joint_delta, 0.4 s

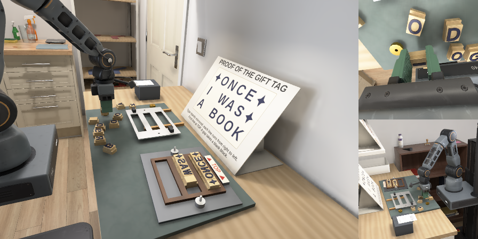R joints -26 8 127 0 45 25, 367 150 68, 0 0 -100, 1 -100 0, 27. Torso joints 458. Base. Camera 303 -653 421, 38 81 -45, 92 -39 8

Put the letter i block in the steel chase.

R646481491502528516491 B500500500
